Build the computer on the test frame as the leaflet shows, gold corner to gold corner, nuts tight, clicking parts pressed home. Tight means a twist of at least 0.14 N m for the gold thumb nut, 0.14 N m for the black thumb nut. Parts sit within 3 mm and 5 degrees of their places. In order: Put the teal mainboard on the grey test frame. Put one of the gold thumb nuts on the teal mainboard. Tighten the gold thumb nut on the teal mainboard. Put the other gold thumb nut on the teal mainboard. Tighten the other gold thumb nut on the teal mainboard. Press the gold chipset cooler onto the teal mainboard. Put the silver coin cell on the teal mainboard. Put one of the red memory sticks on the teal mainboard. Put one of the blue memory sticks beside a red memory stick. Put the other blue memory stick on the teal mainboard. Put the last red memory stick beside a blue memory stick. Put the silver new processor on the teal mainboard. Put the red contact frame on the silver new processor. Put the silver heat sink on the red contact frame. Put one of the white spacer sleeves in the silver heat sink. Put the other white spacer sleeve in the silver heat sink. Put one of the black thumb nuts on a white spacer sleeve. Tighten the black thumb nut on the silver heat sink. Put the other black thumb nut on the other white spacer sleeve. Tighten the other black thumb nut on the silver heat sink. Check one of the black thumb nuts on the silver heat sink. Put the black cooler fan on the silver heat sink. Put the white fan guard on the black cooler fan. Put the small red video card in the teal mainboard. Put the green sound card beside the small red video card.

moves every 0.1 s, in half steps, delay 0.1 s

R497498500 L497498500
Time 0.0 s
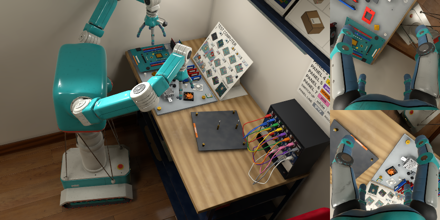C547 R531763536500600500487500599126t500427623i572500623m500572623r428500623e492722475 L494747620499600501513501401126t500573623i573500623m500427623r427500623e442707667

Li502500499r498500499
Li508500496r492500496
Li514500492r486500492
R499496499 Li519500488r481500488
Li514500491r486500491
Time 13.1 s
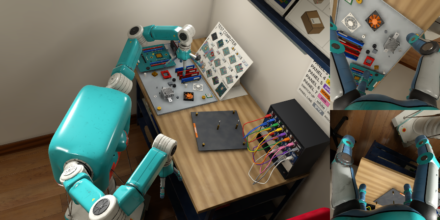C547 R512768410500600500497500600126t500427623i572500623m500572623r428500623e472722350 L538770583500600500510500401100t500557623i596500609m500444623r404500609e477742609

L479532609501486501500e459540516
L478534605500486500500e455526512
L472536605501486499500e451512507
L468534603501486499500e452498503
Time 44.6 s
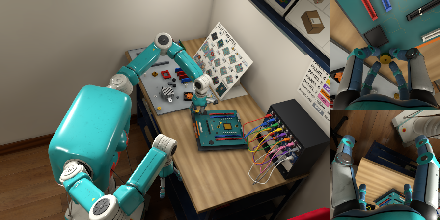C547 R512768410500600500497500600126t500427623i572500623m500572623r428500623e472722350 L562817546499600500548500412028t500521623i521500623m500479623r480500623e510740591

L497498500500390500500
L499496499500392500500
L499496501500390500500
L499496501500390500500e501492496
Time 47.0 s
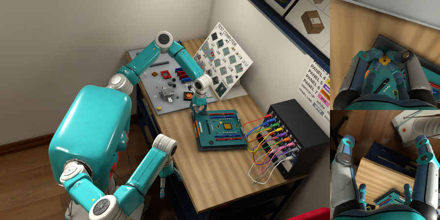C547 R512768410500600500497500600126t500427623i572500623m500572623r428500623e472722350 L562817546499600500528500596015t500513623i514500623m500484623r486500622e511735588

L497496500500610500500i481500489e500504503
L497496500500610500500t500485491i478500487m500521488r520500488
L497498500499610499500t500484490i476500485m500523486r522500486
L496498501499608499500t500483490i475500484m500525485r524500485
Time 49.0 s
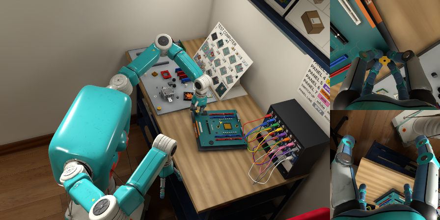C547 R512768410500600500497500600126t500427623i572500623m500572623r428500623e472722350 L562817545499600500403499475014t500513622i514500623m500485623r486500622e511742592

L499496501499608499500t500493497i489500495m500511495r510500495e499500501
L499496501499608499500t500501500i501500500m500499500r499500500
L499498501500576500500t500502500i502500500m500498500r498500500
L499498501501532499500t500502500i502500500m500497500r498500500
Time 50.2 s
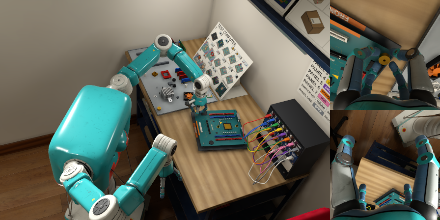C547 R512768410500600500497500600126t500427623i572500623m500572623r428500623e472722350 L562817546499600500400499506028t500521623i521500623m500479623r480500623e510743592

L500496500500390500500
L499498501500390500500
L497498500500390500500e500494497
L497498500500390500500
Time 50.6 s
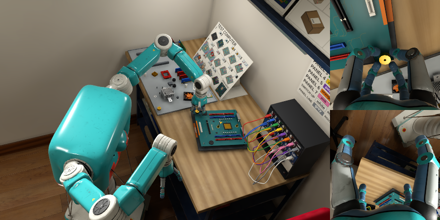C547 R512768410500600500497500600126t500427623i572500623m500572623r428500623e472722350 L562817546499600500429499430028t500521623i521500623m500479623r480500623e511742592

L500496500500392500500
L499496501500392500500e500494497
L497496500500390500500
L499496499500390500500
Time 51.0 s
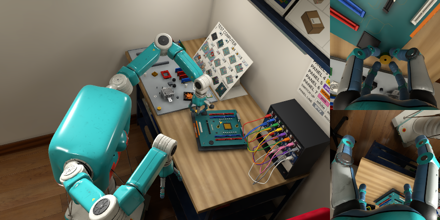C547 R512768410500600500497500600126t500427623i572500623m500572623r428500623e472722350 L562817546499600500504500400028t500521623i521500623m500479623r480500623e510741591

L500498500500390500500e500488494
L499498501500390500500
L497496500500392500500
L497498500500392500500
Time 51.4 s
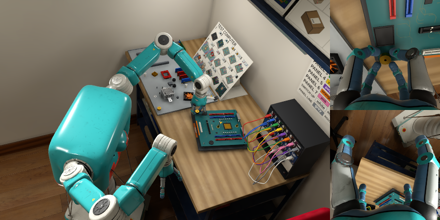C547 R512768410500600500497500600126t500427623i572500623m500572623r428500623e472722350 L562817545499600500577500436028t500521623i521500623m500479623r480500623e510739590

L500498500500390500500
L500496500500390500500e501488493
L499496501500390500500
L497496500500392500500
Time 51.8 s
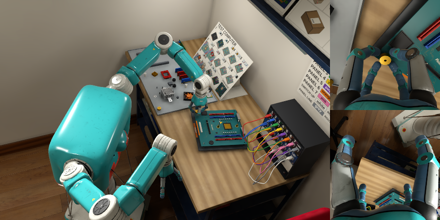C547 R512768410500600500497500600126t500427623i572500623m500572623r428500623e472722350 L562817546500600500599501514028t500521623i521500623m500479623r480500623e511738590

L497498500500392500500
L500498500500392500500
L500498500500390500500e503490491
L499496501499390501500
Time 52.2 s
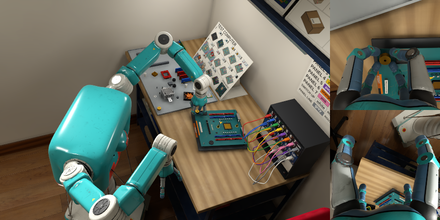C547 R512768410500600500497500600126t500427623i572500623m500572623r428500623e472722350 L562817546500600500557500582028t500521623i521500623m500479623r480500623e511737589

L497496500499390501500
L497498500500392500500t500495500i495500500m500505500r504500500
L499498499501392501500e503488491
L500498500500416500500t500495500i495500500m500505500
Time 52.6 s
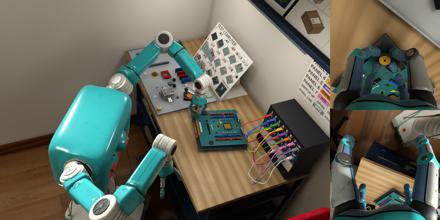C547 R512768410500600500497500600126t500427623i572500623m500572623r428500623e472722350 L562817545499600500477500597023t500518623i519500623m500481623r481500623e511735588

L500496500500460500500t500495500i495500500m500505500r504500500
Lt500500499i495500500m500505500r504500501
Lt500501500i499500500m500501500r502500501
Lt500492496i490500494m500511494r509500495
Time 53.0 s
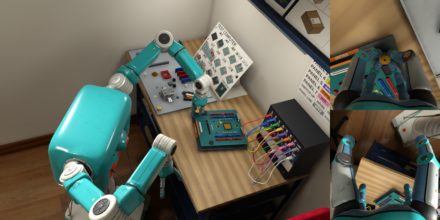C547 R512768410500600500497500600126t500427623i572500623m500572623r428500623e472721350 L562817545499600500451500587018t500516623i516500624m500484624r484500624e511734587

Lt500485493i481500489m500520488r518500489
Lt500481489i475500483m500526482r524500483
L497498503t500482490r523500485
Li476500485m500525484
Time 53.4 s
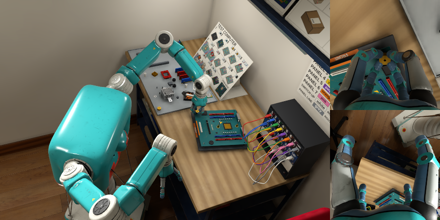C547 R512768410500600500497500600126t500427623i572500623m500572623r428500623e472721350 L562817545499600500451500587014t500514623i514500622m500486623r486500622e511734587

hold
Lt500483490
hold
L497498503500506500500
L497498503500546500500
L497498503500588500500
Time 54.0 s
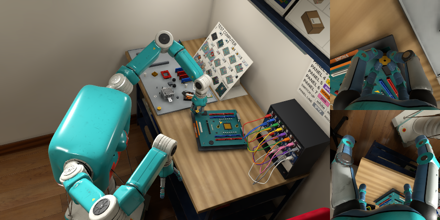C547 R512768410500600500497500600126t500427623i572500623m500572623r428500623e472721350 L562817545499600500457500590014t500513623i514500622m500486623r486500622e511734587

L497498503500606500500e499506504
L497498503500610500500
L497498503501610499500
L497498503501610499500
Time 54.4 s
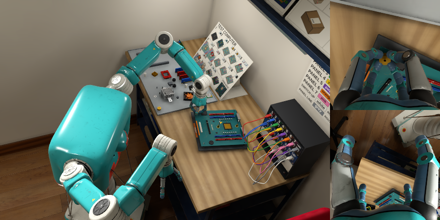C547 R512768410500600500497500600126t500427623i572500623m500572623r428500623e472722350 L562817545499600500534500594014t500513623i514500622m500486623r486500622e511735588

L497498503500610500500e499504504
L497498503500610500500
L497498503500610500500
L497498503500610500500
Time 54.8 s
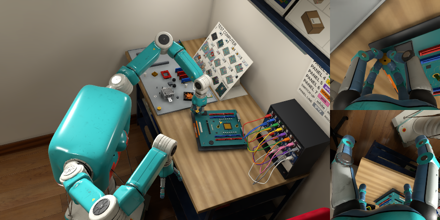C547 R512768410500600500497500600126t500427623i572500623m500572623r428500623e472721350 L562817545500600500592500538014t500514623i514500622m500486623r486500622e511737589

L497498503500610500500
L497498503500610500500e497502503
L497498503500610500500
L497498503500610500500
